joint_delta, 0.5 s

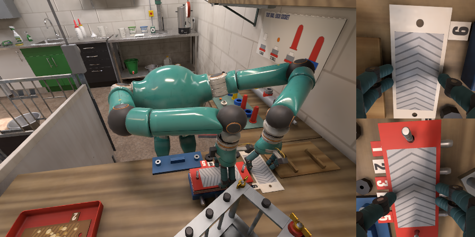R joints 132 22 -75 69 -76 95 -103, 491 116 73, -3 0 -100, 100 -1 -3, 58, tips 0 -38 145, 12 37 147, -12 38 147. L joints 132 93 -100 119 -76 81 -39, 450 295 18, 0 1 -100, -1 -100 -1, 67, tips 0 42 145, 12 -42 147, -12 -41 147. Torso joints 355. Base. Camera 797 -46 552, -80 8 -60, 13 99 -5

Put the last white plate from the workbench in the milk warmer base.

R497510492541477478526504t500494500i500506500m500505500 L498496499497499502501477t500462490i500530494m500530494 B500500500
